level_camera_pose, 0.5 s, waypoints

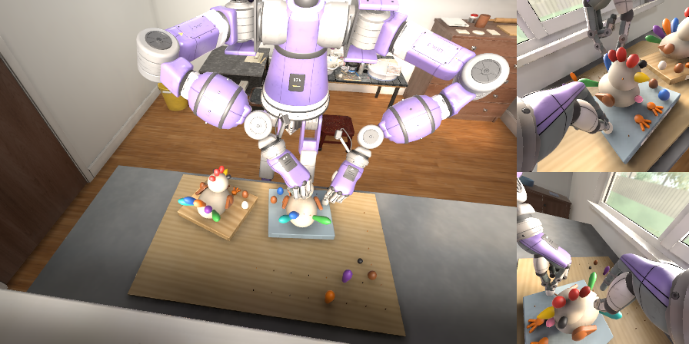R 114 562 469, 20 98 4, 61 -9 -79, 10, tips 15 29 125, 15 64 125, 7 44 74, -10 41 66. L 220 659 529, -25 96 10, 38 1 92, 0, tips 14 -41 125, 17 -50 125, 6 -44 68, -10 -41 60. Base. Camera 728, 0 72 70, 100 0 0
R529641367520598504561491421010t500500500i500500500m500500500r500500500 L555665382475596510538501592000t500500500i500500500m500500500r500500500 B500500500

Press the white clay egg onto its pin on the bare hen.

R528641367520598504561491421010t501500500 Lt502497499i500499500m500500505r500501505
